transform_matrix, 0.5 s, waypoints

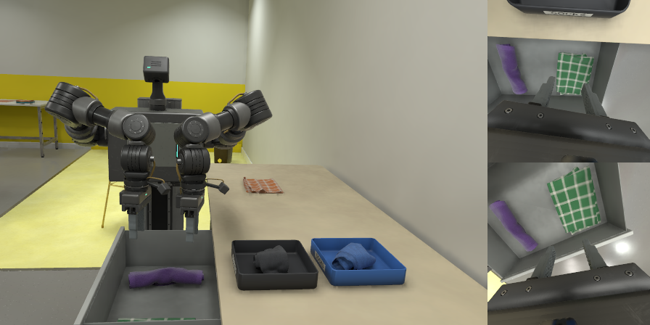R 553 -25 940, 2 -1 -100, 98 -21 2, 53. L 583 128 940, 2 0 -100, 98 -21 2, 52. Base. Camera 1629 101 1385, -96 15 -22, 14 99 5
right matrix: 0.212 0.977 0.020 0.553 0.977 -0.212 -0.005 -0.025 -0.001 0.021 -1.000 0.940; gripper: 0.053
left matrix: 0.210 0.978 0.020 0.583 0.978 -0.210 -0.004 0.128 0.000 0.020 -1.000 0.940; gripper: 0.052
base: 0.000 0.000 0.000

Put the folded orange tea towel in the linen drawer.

right matrix: 0.256 0.967 -0.001 0.564 0.967 -0.256 0.000 -0.006 0.000 -0.001 -1.000 0.946
left matrix: 0.260 0.966 -0.001 0.604 0.966 -0.260 -0.004 0.144 -0.004 0.000 -1.000 0.948
